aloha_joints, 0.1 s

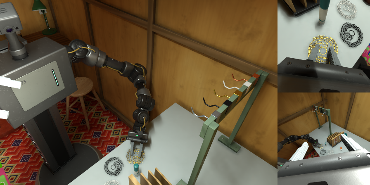R joints 126 55 -54 129 -70 18 -40, 413 -171 631, 59 69 -43, 77 -64 3, 110. L joints 43 46 -60 99 -48 -13 -123, 530 195 16, 30 -56 -77, -88 -47 0, 34. Torso joints 725. Base. Camera 922 -248 995, -48 57 -67, 77 64 0
[0.744, 0.806, -1.054, 1.729, -0.843, -0.233, -2.155, 0.31, 2.203, 0.955, -0.944, 2.256, -1.230, 0.306, -0.694, 1.00, 0.725, 0.000, 0.000, 0.000]

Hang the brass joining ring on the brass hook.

[0.743, 0.805, -1.055, 1.726, -0.841, -0.232, -2.157, 0.26, 2.203, 0.954, -0.944, 2.255, -1.230, 0.305, -0.695, 1.00, 0.725, 0.000, 0.000, 0.000]
